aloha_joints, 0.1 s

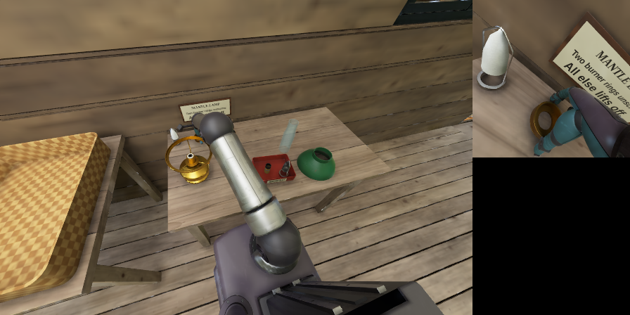R joints -15 65 -8 58 -2 21 15, 774 141 21, 0 0 -100, 100 2 0, 93, tips 15 -7 125, 23 101 126, 6 100 125, -10 40 66, -22 39 59. Torso joints 591. Base. Head -17 52. Camera 15 133 729, 59 -18 -79, -29 -96 0
[-0.270, 1.127, -0.140, 1.015, -0.034, 0.368, 0.256, 0.97, 0.015, -0.007, 0.125, 0.023, 0.101, 0.126, 0.006, 0.100, 0.125, -0.010, 0.040, 0.066, -0.022, 0.039, 0.059, 0.591, 0.000, 0.000, 0.000, -0.296, 0.906]

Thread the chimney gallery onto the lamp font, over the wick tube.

[-0.270, 1.127, -0.140, 1.015, -0.034, 0.368, 0.256, 0.81, 0.015, 0.003, 0.125, 0.024, 0.090, 0.126, 0.006, 0.088, 0.125, -0.010, 0.040, 0.066, -0.022, 0.039, 0.059, 0.591, 0.000, 0.000, 0.000, -0.295, 0.905]
